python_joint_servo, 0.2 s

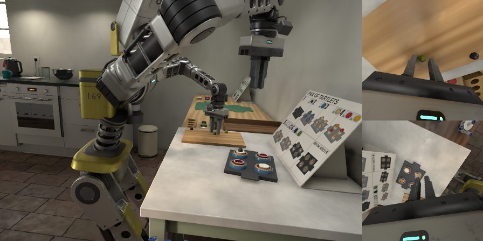R joints 132 42 -104 92 -59 104 -67, 420 -207 313, 0 0 -100, -89 -45 0, 12. L joints 110 59 -125 115 -88 71 97, 392 269 32, 0 0 -100, -71 71 1, 31. Torso joints 376. Base. Camera 219 -833 362, 0 97 -25, 100 1 5
right.servo_j([2.298, 0.736, -1.808, 1.605, -1.031, 1.813, -1.167])
right.gripper.move(0.012)
left.servo_j([1.923, 1.036, -2.174, 2.003, -1.527, 1.234, 1.693])
left.gripper.move(0.031)
torso.move(0.376)
base.move(0.000, 0.000, 0.000)

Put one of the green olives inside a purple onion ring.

left.servo_j([1.923, 1.044, -2.173, 2.010, -1.531, 1.228, 1.693])
left.gripper.move(0.014)
